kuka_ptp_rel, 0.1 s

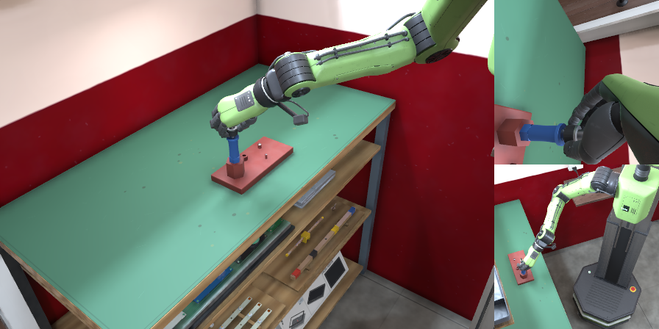R joints -16 42 107 -49 2, 434 -447 149, 14 -61 -78, 98 21 1, 19, tips 14 29 124, 22 64 126, 4 63 125, -13 58 121. Torso joints 856. Base. Camera 469 439 680, -6 -81 -58, -99 11 -5

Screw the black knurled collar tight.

PTP_REL {A1 3.40, A2 -1.23, A3 -0.89, A4 -7.21, A5 7.27}
GRIP(4.0)
SET_thumb({thumb_x -0.1, thumb_y 1.9, thumb_z 0.1})
SET_index({index_x 0.0, index_y -1.2, index_z -0.1})
